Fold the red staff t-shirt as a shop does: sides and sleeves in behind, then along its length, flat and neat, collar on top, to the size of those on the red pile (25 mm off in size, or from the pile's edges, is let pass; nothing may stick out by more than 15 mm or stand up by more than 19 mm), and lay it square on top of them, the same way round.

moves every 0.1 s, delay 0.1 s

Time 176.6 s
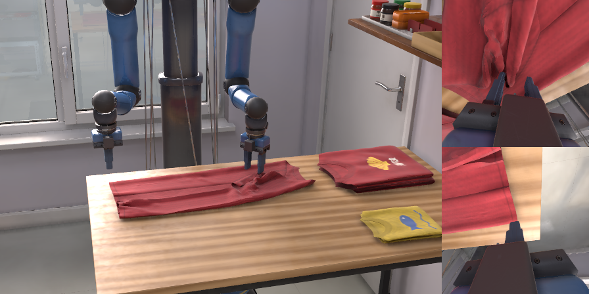C522 R406715715500600500404500472000e412675793 L529728740500600500419499558044e514673818

hold
hold
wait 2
L500499501500499500492
L499499501499499500486
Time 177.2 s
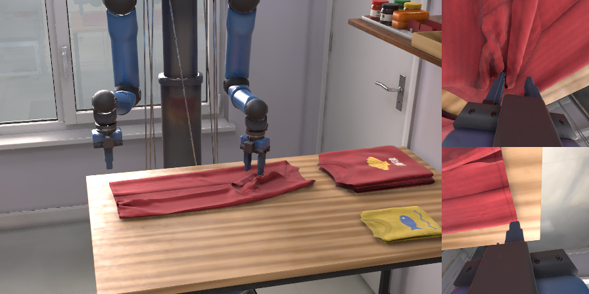C522 R406715715500600500404500472000e412675793 L529729740500600500419499558044e514673818

hold
hold
hold
L500499500500500500494
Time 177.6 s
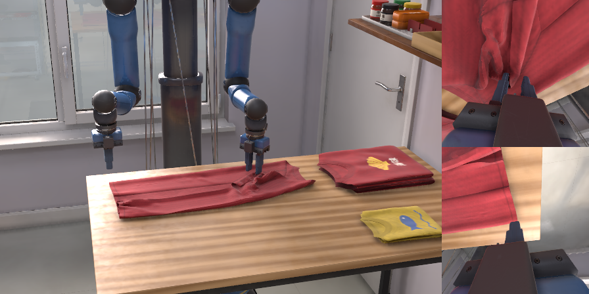C522 R406715715500600500404500472000e412675793 L529729740500600499418500557030e514673819

hold
hold
L499500501500500500494
hold
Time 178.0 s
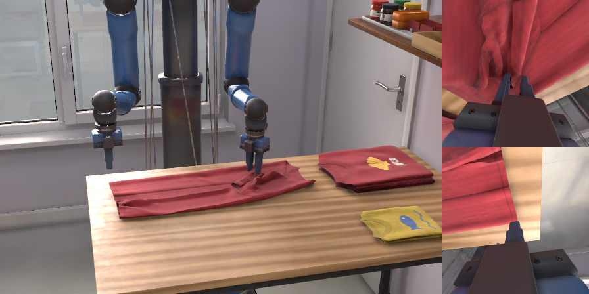C522 R406715715500600500404500472000e412675793 L529729740500600499418500557024e514673819

L499499500
L499499500500500500494
hold
hold
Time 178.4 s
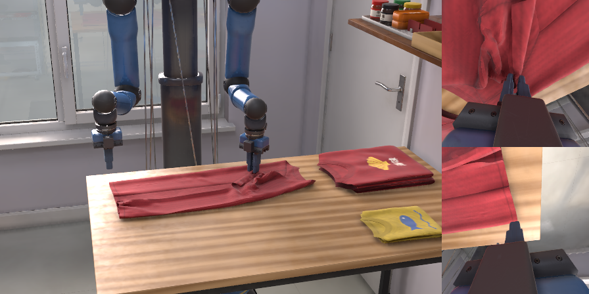C522 R406715715500600500404500472000e412675793 L528728740500600499418500557012e514673819

hold
L500500501500500500495
hold
L499499501500500500504
hold
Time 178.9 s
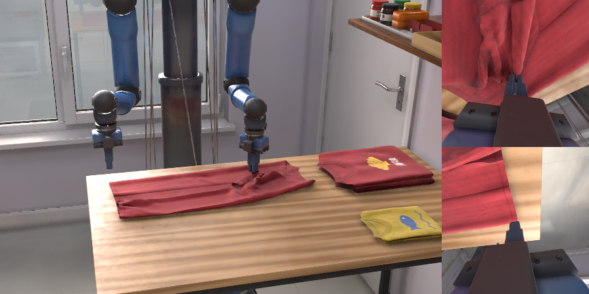C522 R406715715500600500404500472000e412675793 L528728741500600499418500557004e514673819

L500500500
L500500500501500500495
hold
L500499500
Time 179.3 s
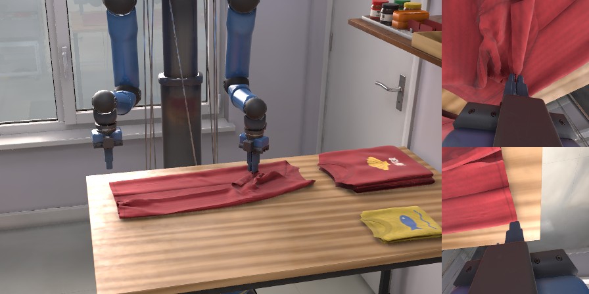C522 R406715715500600500404500472000e412675793 L528728741500600500418500557006e514673819

hold
hold
hold
hold
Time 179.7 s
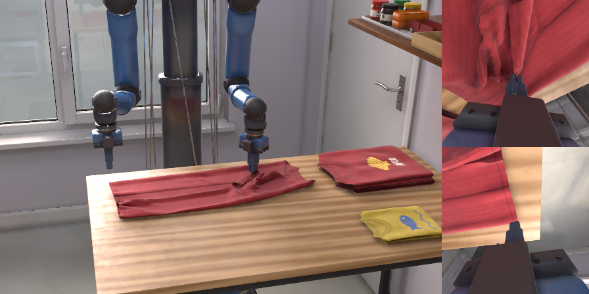C522 R406715715500600500404500472000e412675793 L528728741500600500418500557003e514673819

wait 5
L500499500499500499500
L500497499499501498500
L500494499499502497500
L500491499499503495500
L501488498499504493500
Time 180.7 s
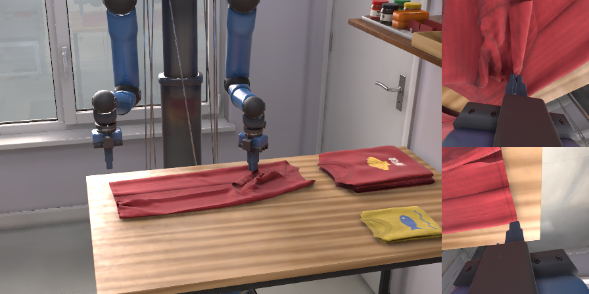C522 R406715715500600500404500472000e412675793 L528727740502600499419502558003e515673820

L502486496499504492500
L502483495498505490500
L502481493497506489500
L503478491497507487500
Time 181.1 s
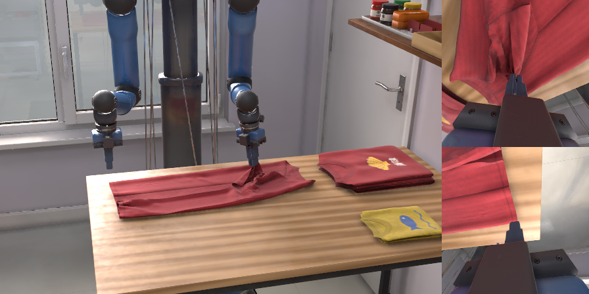C522 R406715715500600500404500472000e412675793 L529721739515599496424514564003e518672820

L504476490497508486500
L504476489497509485500
L504476487497508485500
L505477486497508485500
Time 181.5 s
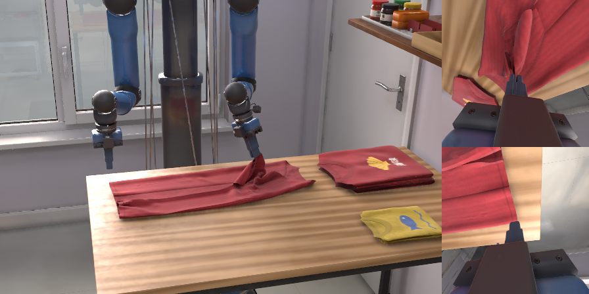C522 R406715715500600500404500472000e412675793 L530710734534593488437532571003e522673819

L506477486498508485500
L506477485499509488500
L506477483500509492500
L507477482500508493500
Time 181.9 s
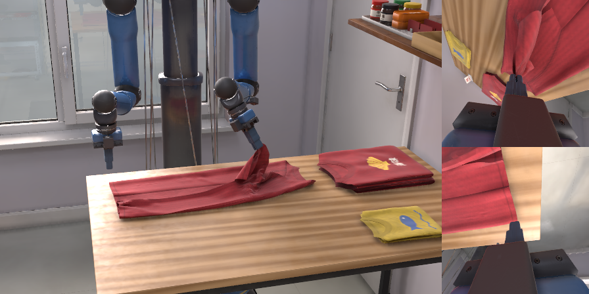C522 R406715715500600500404500472000e412675793 L532700728550584480455546577003e523674814

L509477480500508493500
L509479478501509493500
L509482477501509494500
L510485477502508495500
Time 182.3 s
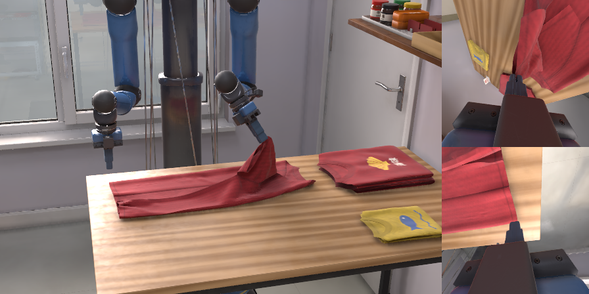C522 R406715715500600500404500472000e412675793 L536690719556579474470549582003e521675806

L510488476503508497500
L510490475503508498500
L511492473504507499500
L511492472504507500500
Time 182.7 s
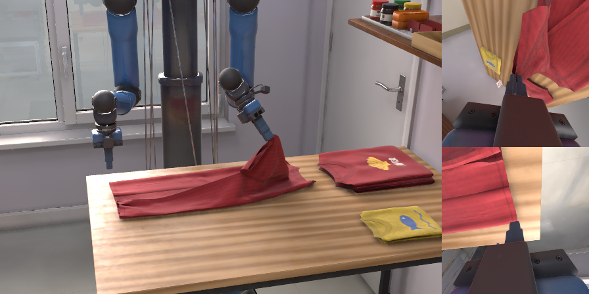C522 R406715715500600500404500472000e412675793 L540685708556577470483547587003e518676796

L511493472504507500500
L511496472505507500500
L510498472505507501500
L509500472505506502500
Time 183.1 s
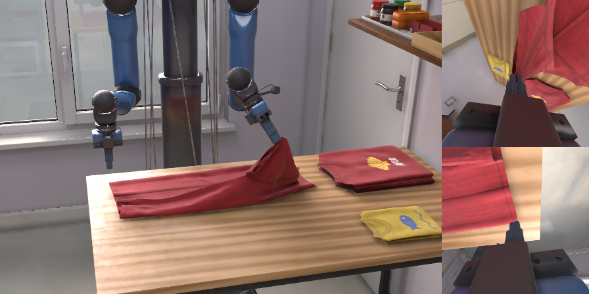C522 R406715715500600500404500472000e412675793 L545682696553579470492540591003e518675783

L509502472506506502500
L509504472507506503500
L509506472507506503500
L509507472507506503500
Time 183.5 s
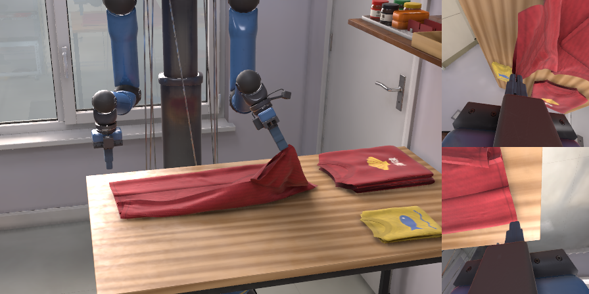C522 R406715715500600500404500472000e412675793 L549683683547584473499531595003e519672769

L508508473507506503500
L508509474507505504500
L508510476507504505500
L507512478507503505500
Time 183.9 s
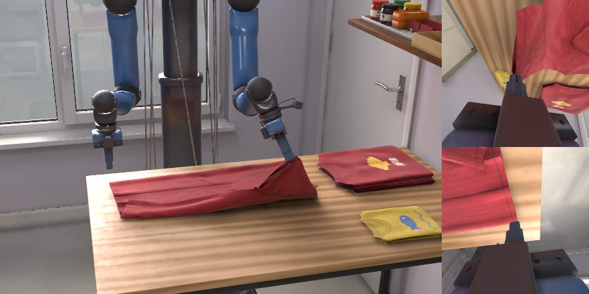C522 R406715715500600500404500472000e412675793 L552687671541589479506520598003e522666756

L505513481507503504500
L505512484506503503500
L504510487504503502500
L503508490503502502500
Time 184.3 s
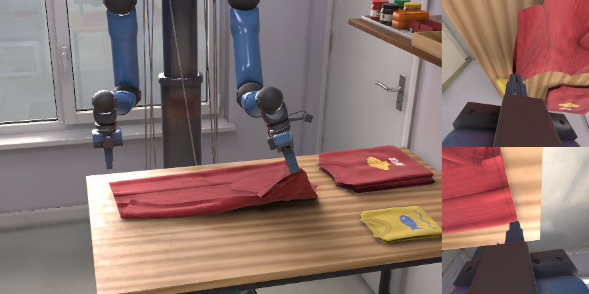C522 R406715715500600500404500472000e412675793 L555693662535593488509510599003e525660745

L502507492503502502500
L502504494
L501503497
hold
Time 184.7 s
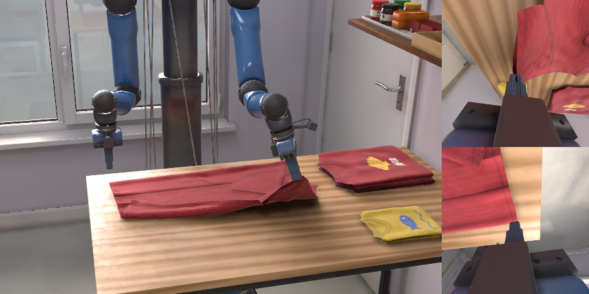C522 R406715715500600500404500472000e412675793 L556696658532594491512506599003e526657741

hold
hold
L500498501
L500497503
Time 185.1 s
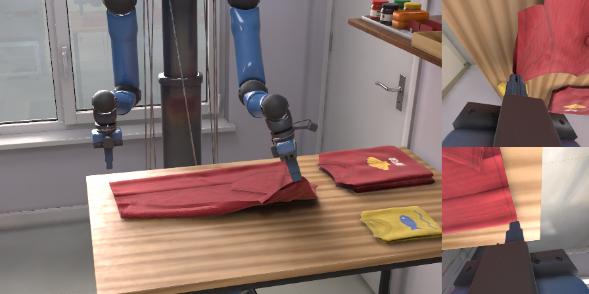C522 R406715715500600500404500472000e412675793 L556696658532594490512506599003e526657741

L500496505499499499500
L499495507498499498500
L498493510496499498500
L498491513495498498500
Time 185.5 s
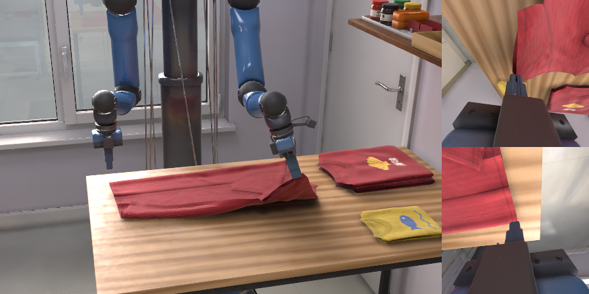C522 R406715715500600500404500472000e412675793 L556695660534593488511508599003e526658743

L497490516495497497500
L496489518494497496500
L495489520493497496500
L494489522493496496500
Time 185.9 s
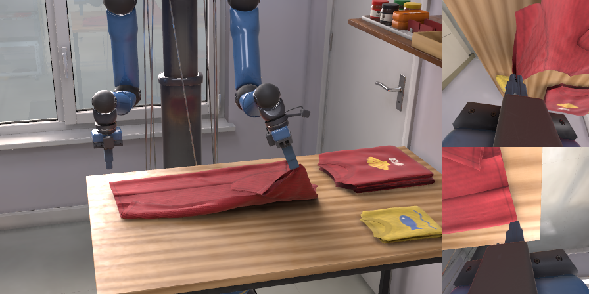C522 R406715715500600500404500472000e412675793 L554690667539590481508518598003e524664752

L494490524493495496500
L493492525493495496500
L492493525494495497500
L492493525494495497500
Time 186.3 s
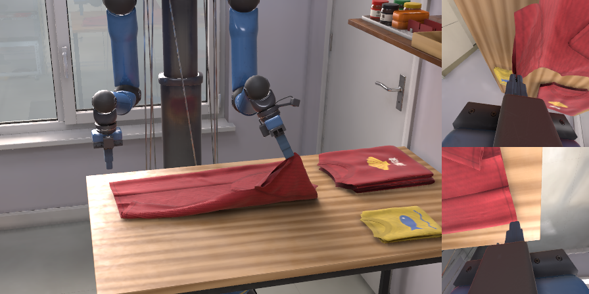C522 R406715715500600500404500472000e412675793 L552686678545585474502528596003e521670764

L493494525494495497500
L493495525494495497500
L492497525494495497500
L492499526494495498500
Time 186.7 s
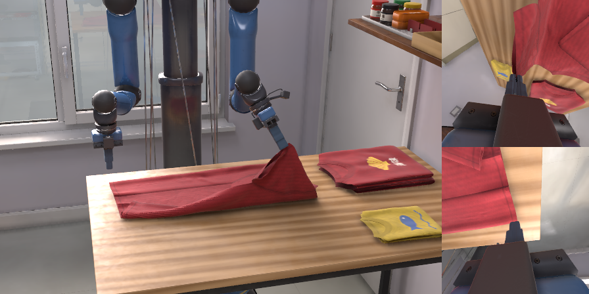C522 R406715715500600500404500472000e412675793 L548683689551581470496537593003e519674776

L492501526494495499500
L493502526495494499500
L493504526495494500500
L492505525495494500500
